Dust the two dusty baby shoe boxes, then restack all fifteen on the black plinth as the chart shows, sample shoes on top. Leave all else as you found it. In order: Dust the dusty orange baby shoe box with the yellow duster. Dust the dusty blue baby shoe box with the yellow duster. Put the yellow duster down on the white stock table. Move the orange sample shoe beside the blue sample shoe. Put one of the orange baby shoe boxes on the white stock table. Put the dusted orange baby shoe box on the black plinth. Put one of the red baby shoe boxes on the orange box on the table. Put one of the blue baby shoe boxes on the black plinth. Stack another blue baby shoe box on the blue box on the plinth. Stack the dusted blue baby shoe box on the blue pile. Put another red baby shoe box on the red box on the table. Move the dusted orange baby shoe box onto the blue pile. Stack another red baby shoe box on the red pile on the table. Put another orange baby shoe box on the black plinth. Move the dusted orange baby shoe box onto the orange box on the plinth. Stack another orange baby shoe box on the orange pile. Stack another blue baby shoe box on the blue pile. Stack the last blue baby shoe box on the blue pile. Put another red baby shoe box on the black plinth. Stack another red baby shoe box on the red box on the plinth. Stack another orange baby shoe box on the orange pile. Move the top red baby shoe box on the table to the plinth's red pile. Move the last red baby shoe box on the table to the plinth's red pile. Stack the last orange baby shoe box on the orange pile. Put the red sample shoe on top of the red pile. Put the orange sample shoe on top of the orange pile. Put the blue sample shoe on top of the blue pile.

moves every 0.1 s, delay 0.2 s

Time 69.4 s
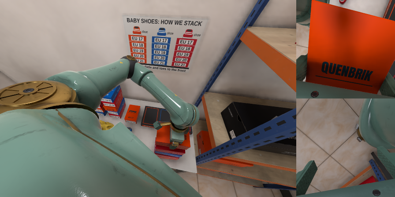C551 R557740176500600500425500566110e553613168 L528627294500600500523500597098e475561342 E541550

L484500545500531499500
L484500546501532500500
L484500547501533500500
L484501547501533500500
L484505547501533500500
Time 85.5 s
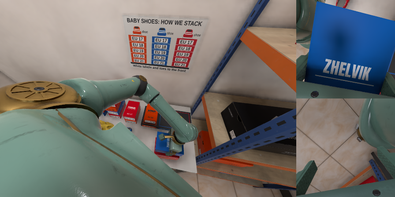C551 R557740176500600500425500566110e554613168 L528656290479598504518500598098e488576330 E541550

hold
L501499508500506500500
L503500518500513500500
L505500529500520500500
L506500537500526500500
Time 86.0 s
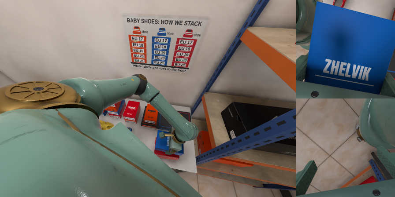C551 R557740176500600500425500566110e554613168 L529656293479598505526500596098e487575331 E541550

L507499541500530500500
L508499542501531499500
L508500543501531499500
L508500543501530499500
L508500543501531500500
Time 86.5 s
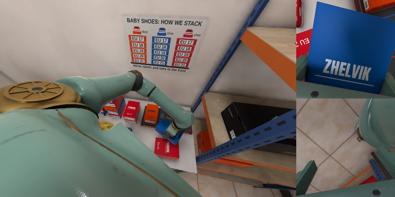C551 R557740176500600500425500566110e554613168 L533657317485598516576501565098e482573335 E541550

L508502542501531500500
L508506542500531499500
L508511541500531499500
L508519541501531499500
L508527538501529499500
